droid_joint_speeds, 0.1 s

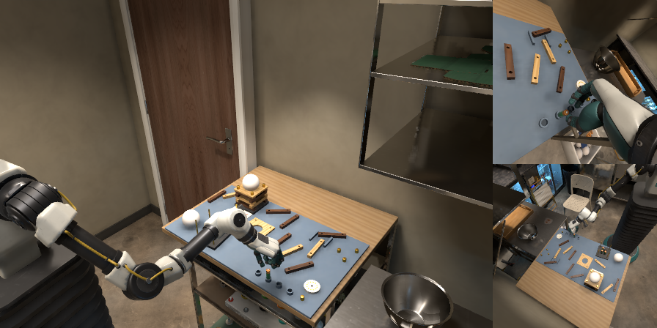R joints 15 40 80 9 -75 55, 461 -588 89, 0 -1 -100, 51 -86 1, 22, tips 15 29 125, 24 65 126, 6 65 126, -10 40 66, -22 39 60. Torso joints 443. Base. Camera -338 -1043 983, 73 48 -48, 52 -85 -5

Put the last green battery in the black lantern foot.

[-0.01, -0.08, -0.15, -0.08, 0.16, 0.00, 0.77, 0.000, 0.000, 0.000, 0.000, 0.000, 0.000, 0.000, 0.000, 0.000, 0.000, 0.000, 0.000, 0.000, 0.000, 0.000, 0.000, 0.000, 0.000, 0.00]
